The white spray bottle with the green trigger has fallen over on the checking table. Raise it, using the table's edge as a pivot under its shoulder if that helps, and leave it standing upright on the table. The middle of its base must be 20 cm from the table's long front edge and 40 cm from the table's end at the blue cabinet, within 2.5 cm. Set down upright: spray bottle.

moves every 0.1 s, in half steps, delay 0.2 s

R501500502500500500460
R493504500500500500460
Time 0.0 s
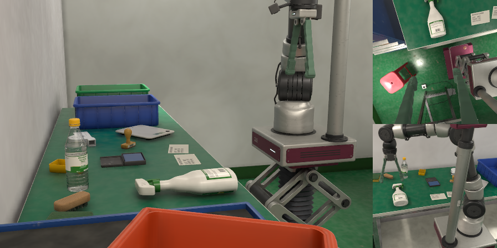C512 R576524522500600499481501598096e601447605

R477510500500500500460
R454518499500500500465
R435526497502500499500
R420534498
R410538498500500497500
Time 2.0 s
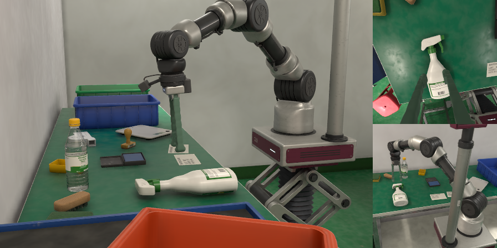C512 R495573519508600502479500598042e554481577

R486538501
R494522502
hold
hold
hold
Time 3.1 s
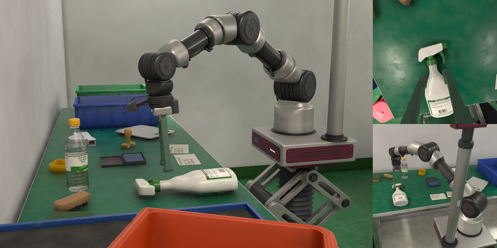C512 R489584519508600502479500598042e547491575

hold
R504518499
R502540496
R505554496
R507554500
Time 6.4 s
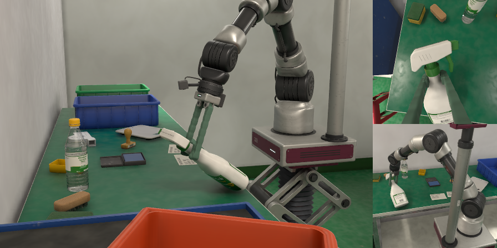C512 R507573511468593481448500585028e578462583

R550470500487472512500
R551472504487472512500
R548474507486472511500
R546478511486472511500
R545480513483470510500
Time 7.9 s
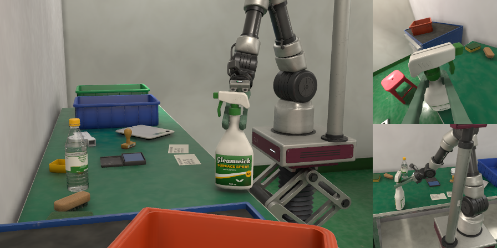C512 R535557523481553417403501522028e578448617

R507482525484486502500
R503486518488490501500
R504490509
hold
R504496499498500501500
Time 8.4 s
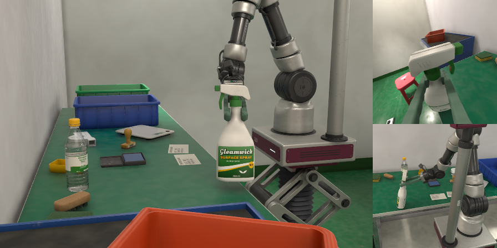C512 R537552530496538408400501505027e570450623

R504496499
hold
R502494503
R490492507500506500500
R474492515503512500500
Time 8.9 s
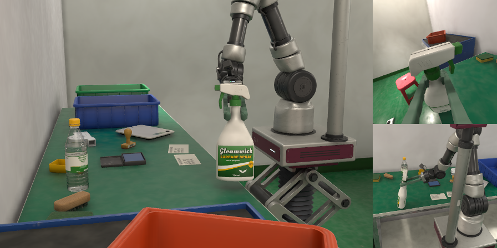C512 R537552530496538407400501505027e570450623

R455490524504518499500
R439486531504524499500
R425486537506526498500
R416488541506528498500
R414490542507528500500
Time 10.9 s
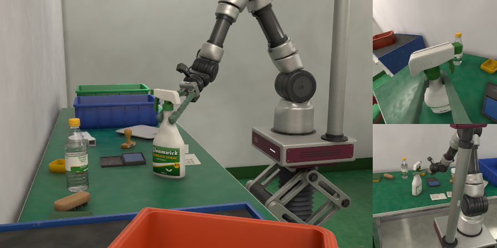C512 R487559554452550427417501555027e564453626

hold
hold
R504496502500500500500
hold
hold
hold
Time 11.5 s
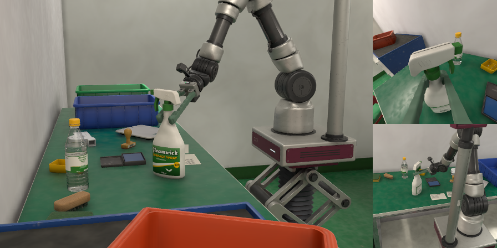C512 R487559554453550427417501555027e564453626

R504498499501500502512
hold
R504500502500500500500
hold
R506498501
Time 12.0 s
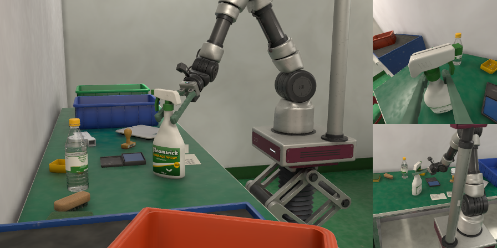C512 R487559554452550427417500555040e564453626

R512492509
R520486520501500502500
R527476532
R533466543
R537456549
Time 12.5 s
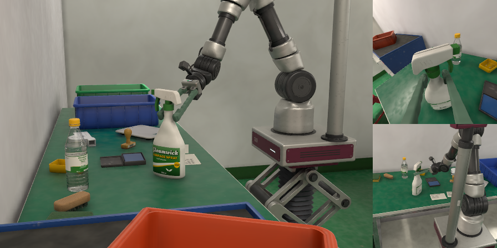C512 R490556558452550428417500555040e569450628

R536448548500498500540
R531440541500498500540
R524440532499500498540
R516448521500500500524
R508460511
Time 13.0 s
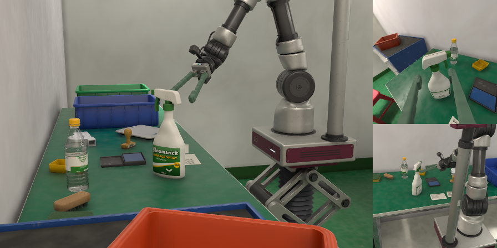C512 R498542570452550428416500555088e589443634

R504480505
hold
R503498500
hold
hold
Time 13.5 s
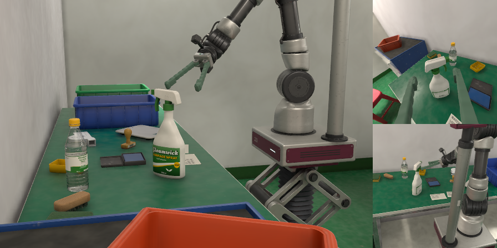C512 R499537571452550428416500555096e595442634

hold
hold
hold
hold
hold
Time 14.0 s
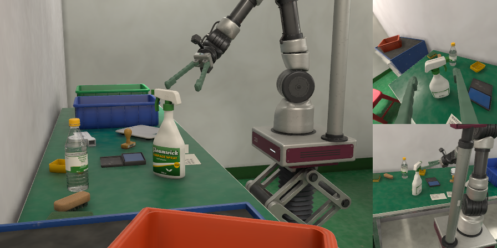C512 R499537571452550428416500555096e595442634

done
